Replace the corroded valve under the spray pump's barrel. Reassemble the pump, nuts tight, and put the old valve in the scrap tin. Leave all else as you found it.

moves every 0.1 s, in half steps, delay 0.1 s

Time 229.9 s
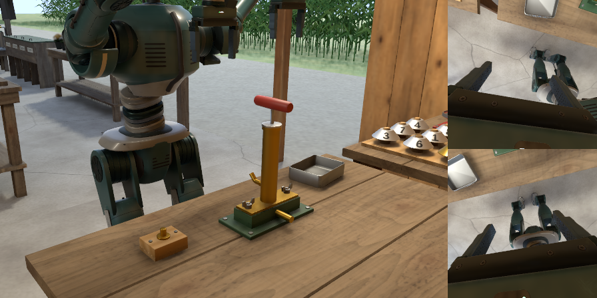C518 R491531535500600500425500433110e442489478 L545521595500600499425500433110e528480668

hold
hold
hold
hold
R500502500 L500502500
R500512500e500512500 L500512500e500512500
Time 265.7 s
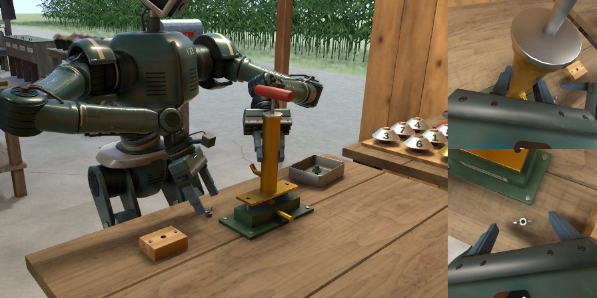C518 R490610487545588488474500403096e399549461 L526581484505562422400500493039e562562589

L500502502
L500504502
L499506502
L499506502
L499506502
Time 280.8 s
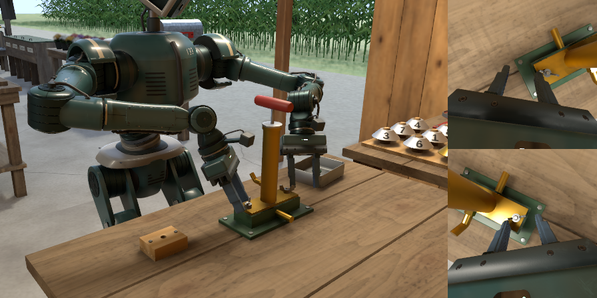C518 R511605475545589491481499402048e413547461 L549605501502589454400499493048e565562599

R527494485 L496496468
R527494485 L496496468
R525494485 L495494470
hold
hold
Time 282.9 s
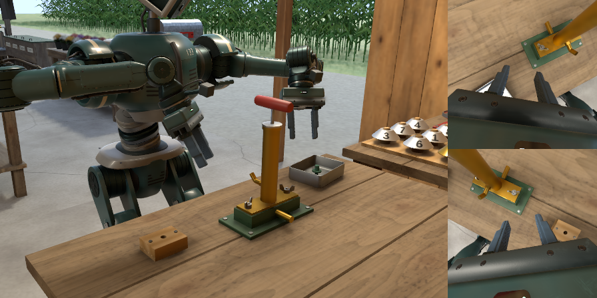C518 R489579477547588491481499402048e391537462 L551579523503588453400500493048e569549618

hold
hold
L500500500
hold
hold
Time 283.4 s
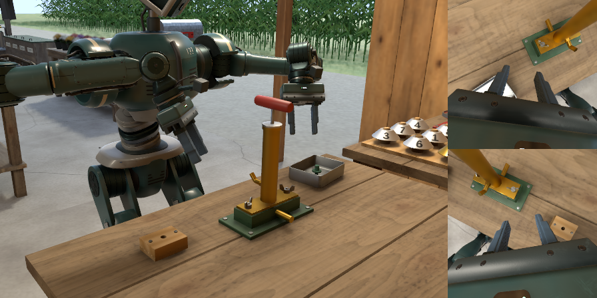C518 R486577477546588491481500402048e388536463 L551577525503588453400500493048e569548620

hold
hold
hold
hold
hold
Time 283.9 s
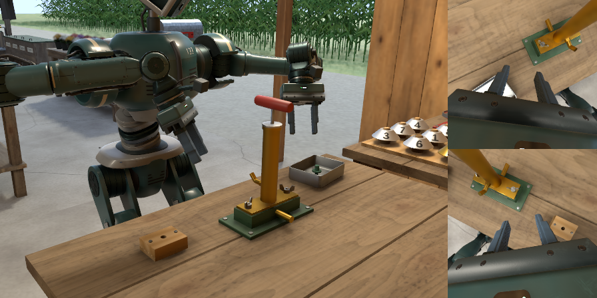C518 R486577477546588491481499402048e388536463 L551577525503588453400500493048e569548620

done
